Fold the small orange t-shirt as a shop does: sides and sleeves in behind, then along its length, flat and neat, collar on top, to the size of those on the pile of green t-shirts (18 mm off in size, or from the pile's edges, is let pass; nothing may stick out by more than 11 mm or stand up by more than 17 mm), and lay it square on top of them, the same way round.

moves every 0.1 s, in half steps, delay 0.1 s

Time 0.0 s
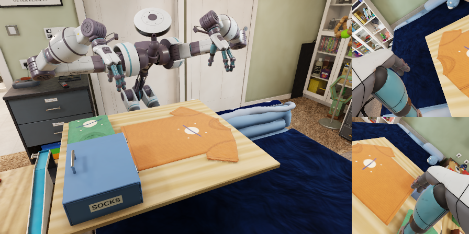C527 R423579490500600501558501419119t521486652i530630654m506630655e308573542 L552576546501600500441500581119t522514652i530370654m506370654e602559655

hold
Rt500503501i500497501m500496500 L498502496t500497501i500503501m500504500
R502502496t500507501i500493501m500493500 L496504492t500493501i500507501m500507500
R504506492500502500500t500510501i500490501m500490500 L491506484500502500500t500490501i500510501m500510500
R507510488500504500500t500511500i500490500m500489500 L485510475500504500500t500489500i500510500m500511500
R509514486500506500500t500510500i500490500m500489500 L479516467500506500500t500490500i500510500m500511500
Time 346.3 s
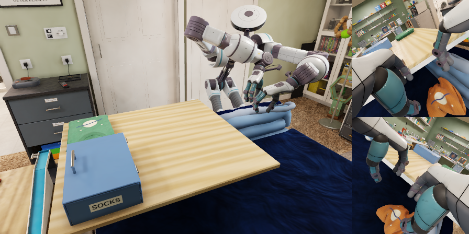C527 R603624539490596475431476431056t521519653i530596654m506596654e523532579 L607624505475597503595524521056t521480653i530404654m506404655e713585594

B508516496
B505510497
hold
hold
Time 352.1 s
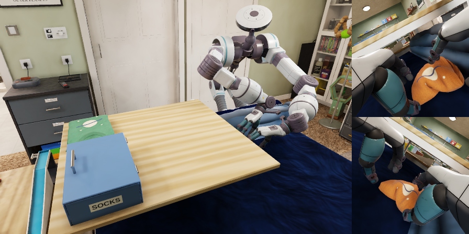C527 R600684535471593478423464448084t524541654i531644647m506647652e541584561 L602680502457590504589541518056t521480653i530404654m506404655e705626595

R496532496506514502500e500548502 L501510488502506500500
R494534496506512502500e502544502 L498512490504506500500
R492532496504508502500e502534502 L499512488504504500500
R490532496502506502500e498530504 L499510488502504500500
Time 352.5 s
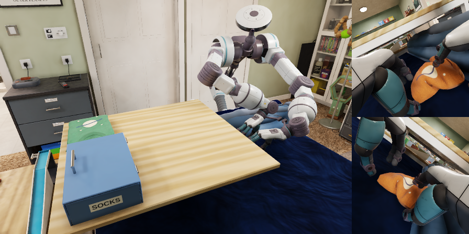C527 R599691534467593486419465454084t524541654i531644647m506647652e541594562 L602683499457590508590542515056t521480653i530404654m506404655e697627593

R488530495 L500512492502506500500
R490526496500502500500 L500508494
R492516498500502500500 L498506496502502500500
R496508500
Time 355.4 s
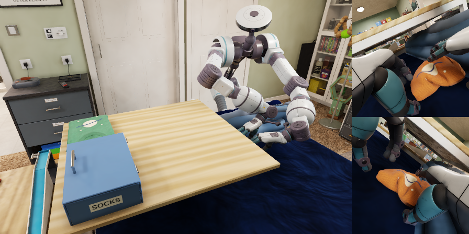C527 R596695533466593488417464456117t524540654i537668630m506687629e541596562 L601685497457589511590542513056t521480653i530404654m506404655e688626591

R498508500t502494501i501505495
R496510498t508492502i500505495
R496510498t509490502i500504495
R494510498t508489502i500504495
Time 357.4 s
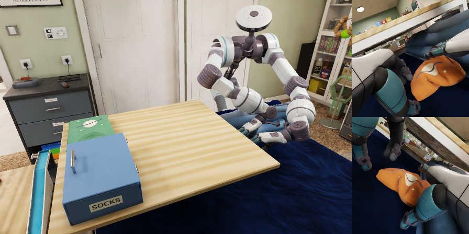C527 R595696533466593488417464457119t520521657i538680617m506690626e541596562 L601685497457589511590542513056t521480653i530404654m506404655e688626591

Rt501496500
Rt501496500
Rt501496500
Rt501496500
hold
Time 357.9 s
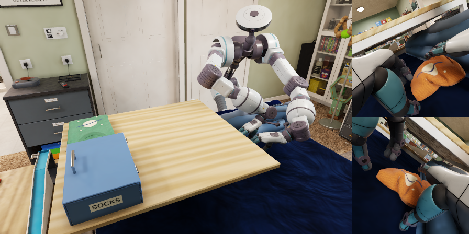C527 R595696533466593488417464456119t522518657i538678619m506690626e541596562 L601685497457589511590542513056t521480653i530404654m506404655e688626591

Rt500496500
hold
hold
Rt500496499
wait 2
R500496500t500496500
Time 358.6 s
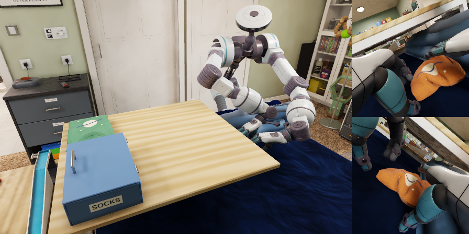C527 R595696533466593488417464456119t522516657i538678619m506690626e541596562 L601685497457589511590542513056t521480653i530404654m506404655e688626591

R500490500t501496500
R502486502t500496500
R502486502t499496499e502484498
Rt499496499e502486498
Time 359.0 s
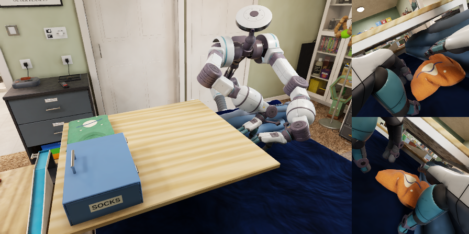C527 R595694533466593488417464456119t522511657i538678619m506690626e541595562 L602685497457589511590542513056t521480653i530404654m506404655e688626591

Rt499496499
Rt500496500
Rt500496500
Rt501496500i499497504m500497504
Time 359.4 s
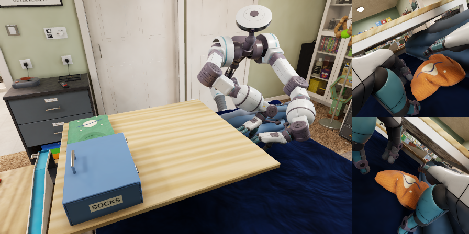C527 R595693533466593488417464456119t521507656i538678619m506690626e541593562 L601685497457589512590542513056t521480653i530404654m506404655e688626591

Rt498496499
Rt496508501i499498503m500497503
Rt497518501
Rt498516501
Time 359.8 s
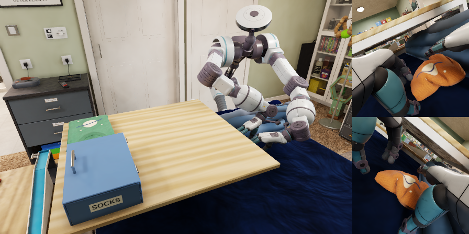C527 R595693533466593488417464456119t518508656i537675622m506686630e541593562 L602685497457589511590542513056t521480653i530404654m506404655e688626591

Rt499508500
Rt499500500
hold
Rt500499500
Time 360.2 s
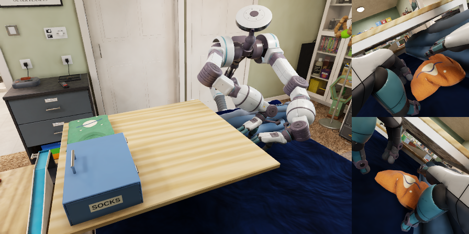C527 R595693533466593488417464456119t517519657i537675623m506686629e541593562 L602685497457589511590542513056t521480653i530404654m506404655e688626591

Rt500501500
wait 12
Rt504496500i498492509m499488511
Rt503496500i497493508
Rt499500500i497491509m500487511
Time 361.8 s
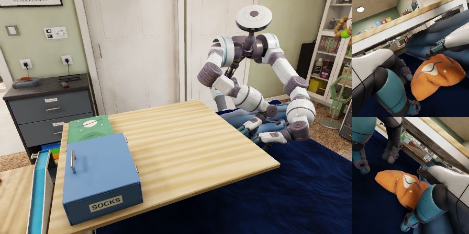C527 R595693533466593488417464456119t519518657i536671627m506680636e541593562 L601685497457589511590542513056t521480653i530404654m506404655e688626591

Rt498502500i498489510m500489508
Ri499490508
Ri499490508m500494504
Rt499499500i499492506m500496502
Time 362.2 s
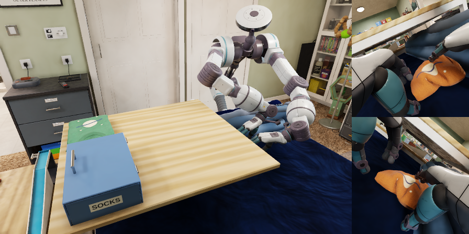C527 R595693533466593488417464456119t517519657i533658638m506667646e541593562 L601685497457589511590542513056t521480653i530404654m506404655e688626591

Rt499498500m500496501
Rt500498500
Rt500499500m500496501
Rm500495502
Rt500501500m500495502
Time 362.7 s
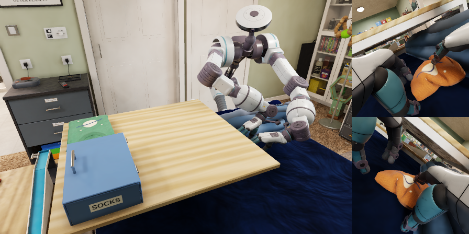C527 R595693533466593488417464456118t517517657i532650644m506661647e541593562 L601685497457589511590542513056t521480653i530404654m506404655e688626591

R500498500t504476496i498483508m500469506
R500496500t505477496i497475511m500468506
R500492500t504485496i498476508m500472503
R498490500t501501498i499486502m500485500
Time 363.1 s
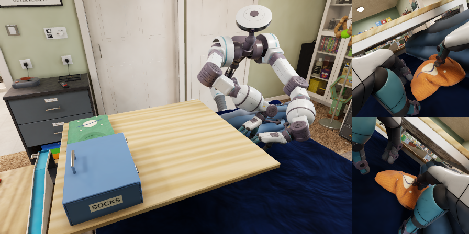C527 R595693533466593488417464456111t520501655i530632653m506633654e541593562 L601685497457589511590542513056t521480653i530404654m506404655e688626591

R498490498t500502499i500493499m500489500
Rt500503500i500496498m500495500
R500496500t500502500i500500499m500495500
Ri500498500
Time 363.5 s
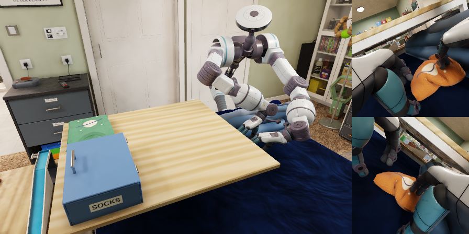C527 R595691533466593488417464456095t521501653i529616655m506617654e540592562 L601685497457589511590542513056t521480653i530404654m506404655e688626591

R500500500t500502500m500499500
Rt500507500i500494500m500498500
Rt500499500i500498500m500499500
Rt500498500
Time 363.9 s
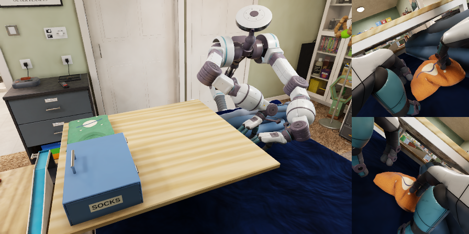C527 R595691533466593488417464456086t521506653i529612655m506614654e540592562 L601685497457589511590542513056t521480653i530404654m506404655e688626591

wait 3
Rt500496500i500504500m500503500
R498498498t500495500i500506500m500505500
R494498498
R490498498498500502500t500498500
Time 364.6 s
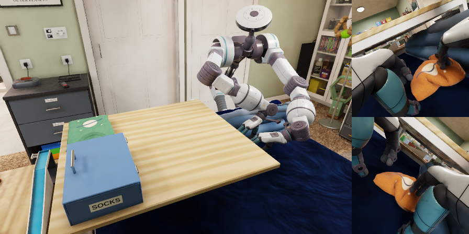C527 R595691533466593488417464456096t521500653i529616655m506616654e540592562 L602685497457589511590542513056t521480653i530404654m506404655e688626591

R490500496496498502500
R490498496
R490498496498500502500
R488500495498500502500
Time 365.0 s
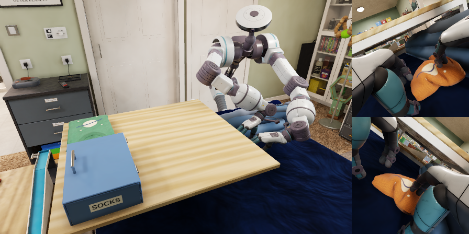C527 R593691532465593486418463456100t521498653i529618655m506618654e539591562 L602685497457589511590542513056t521480653i530404654m506404655e688626591

R490500496498500502500
R490500496498500502500
R490500496496498502500
R490500496496498502500
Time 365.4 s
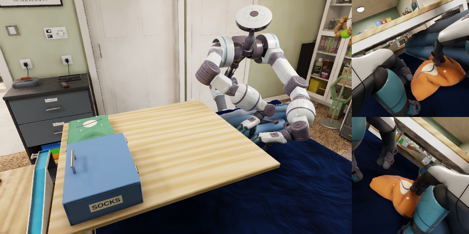C527 R591690531464592485419461457100t521498653i529618655m506618654e538591562 L601685497457589511590542513056t521480653i530404654m506404655e688626591

R490500496498500502500
R490502496498500504500
R490504496
R490506496498500502500
